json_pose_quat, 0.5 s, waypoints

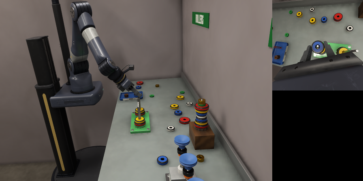R 435 -258 151, 60 24 -76, 38 -93 0, 44. Base. Camera 487 -1329 580, -5 93 -36, 100 2 -9
{"arm": {"position": [0.435, -0.258, 0.151], "rotation": [0.066, -0.922, -0.180, -0.337], "gripper": 0.044}, "base": [0.000, 0.000, 0.000]}

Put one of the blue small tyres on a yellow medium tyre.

{"arm": {"position": [0.436, -0.258, 0.083], "rotation": [0.065, -0.921, -0.179, -0.339], "gripper": 0.036}}
